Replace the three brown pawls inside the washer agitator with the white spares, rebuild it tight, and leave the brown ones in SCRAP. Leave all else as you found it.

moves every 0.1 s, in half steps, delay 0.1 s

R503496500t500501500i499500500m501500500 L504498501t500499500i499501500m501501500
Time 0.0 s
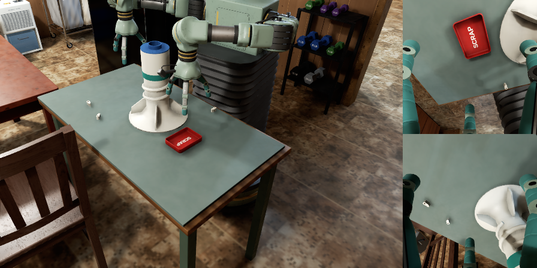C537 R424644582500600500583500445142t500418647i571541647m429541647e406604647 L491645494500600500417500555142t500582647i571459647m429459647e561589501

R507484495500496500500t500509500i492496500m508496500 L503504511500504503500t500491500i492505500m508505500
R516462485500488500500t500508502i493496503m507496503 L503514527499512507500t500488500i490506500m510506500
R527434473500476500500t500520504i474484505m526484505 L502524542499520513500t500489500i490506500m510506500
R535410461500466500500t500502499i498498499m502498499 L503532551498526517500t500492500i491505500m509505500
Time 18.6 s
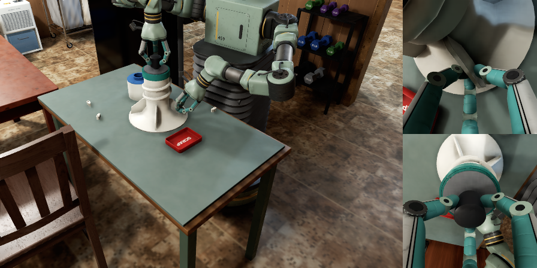C537 R459630540500600500581500559034t500475645i522513645m479512645e423587598 L481685539442581498497500600000t500514645i505498645m496498645e571629498

R501470501t500525487i469481479m530482480
R501478501
hold
R501494501
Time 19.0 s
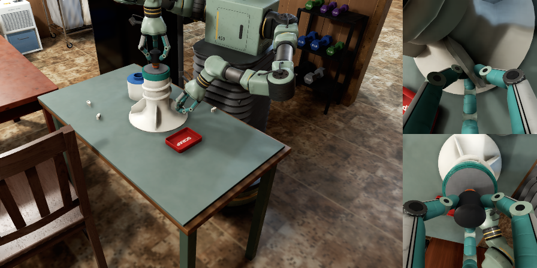C537 R459626540500600500581500559034t500475645i522513646m479513645e424584598 L481685539442581498498500600000t500514645i505498645m496498645e571629498

hold
hold
hold
R497476503
R488456505500502500500
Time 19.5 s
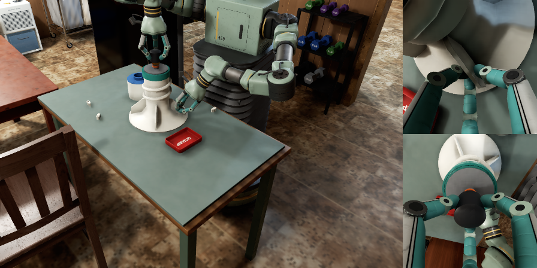C537 R459626539500600500581500559034t500475645i522513646m479513645e424584598 L481685539442581498498500600000t500514645i505498645m496498645e571629498

R458444514500506500500
R426452523500512500500
R395484530500516500500
R383520532500518500500
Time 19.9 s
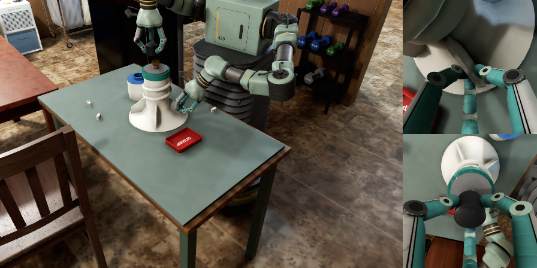C537 R453619541500600500583500556034t500475645i522513646m479513645e424579602 L481685539442581498498500600000t500514645i505498645m496498645e571629498

R388564532501520501500
R405594528500520503500
R425616521500522503500
R439626518499522501500
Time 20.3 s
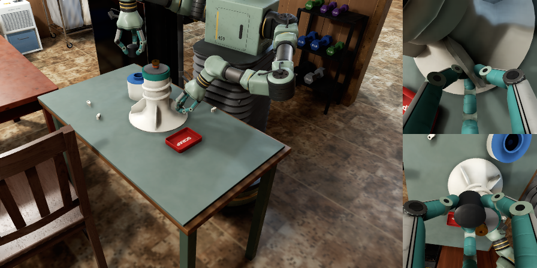C537 R435626546500600500588500547034t500475645i522513646m479512645e417583611 L481685539442582498497500600000t500514645i505498645m496498645e571629498

R446632516500522500500
R448634516500522500500
R451634515500522500500
R453634514499522501500
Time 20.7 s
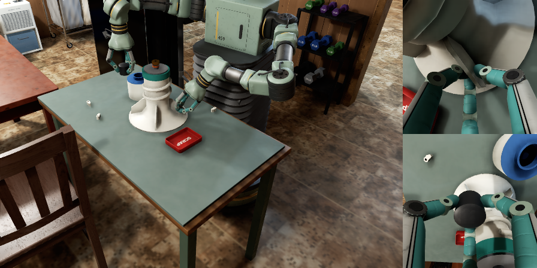C537 R425648548500600500593500536034t500475645i522513646m479512645e411598617 L481685539442582498497500600000t500514645i505498645m496498645e571629498

R455636514499520501500e490592518 Le499504501
R458634514499518501500e495592512
R469628510500516500500
R479614508500512500500
